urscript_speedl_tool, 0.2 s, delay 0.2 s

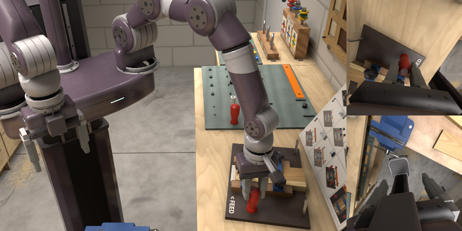R -258 468 591, 0 100 0, -84 0 -55, 94. L 181 691 684, 0 100 0, -99 0 -11, 32. Base. Camera 1630, -2 54 84, 100 4 0

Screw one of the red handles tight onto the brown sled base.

speedl(in_tool([0.000, 0.000, 0.000, 0.00, 0.00, 0.00]), a=5) # right
rq_move(0) # right
speedl(in_tool([0.000, 0.000, 0.000, 0.00, 0.00, 2.13]), a=5) # left
rq_move(196) # left
set_base([0.000, 0.000, 0.00])
